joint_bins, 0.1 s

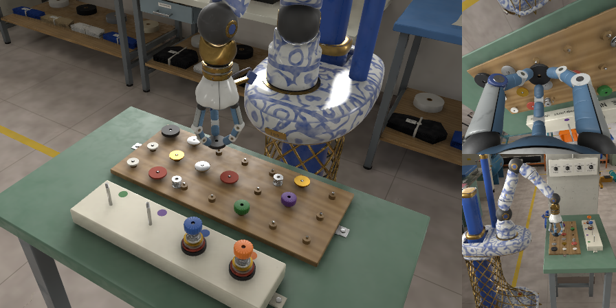R joints -22 15 -28 125 10 42 -51, 414 -24 952, 0 -1 -100, 79 62 -1, 28, tips 0 -20 147, 20 12 147, -20 11 147. Torso joints 542. Base. Camera 1065 374 1498, -69 -38 -62, -50 87 2

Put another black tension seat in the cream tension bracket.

125 135 123 112 132 139 126 23 128 128 128 128 128 128 128 128 128 128 128 128 128
